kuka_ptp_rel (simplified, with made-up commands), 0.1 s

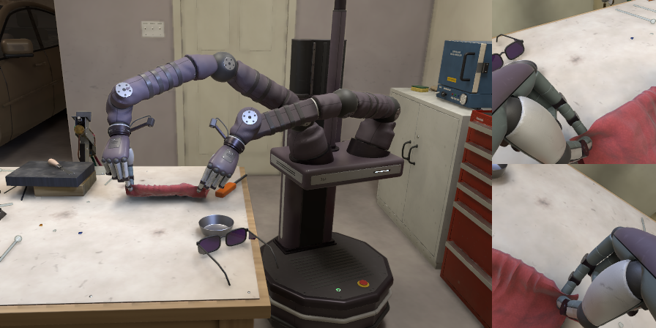R joints 94 33 26 57 18 59 -64, 219 -841 807, 4 12 -99, 93 -36 0, 0, tips 17 32 140, 17 47 141, 7 38 65, -9 37 57, -23 35 52. L joints -60 92 42 47 -90 39 99, 294 -648 802, -25 -45 -86, -87 49 0, 0, tips 15 -26 140, 16 -41 140, 7 -37 68, -9 -35 60, -22 -35 54. Torso joints 371. Camera 1421 -958 1276, -88 35 -32, 37 93 2

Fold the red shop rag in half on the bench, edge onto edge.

R: GRIP(0.5)
L: SET_ring({ring_x 0.0, ring_y 1.0, ring_z 1.1})
L: SET_little({little_x 0.5, little_y 0.6, little_z 1.1})
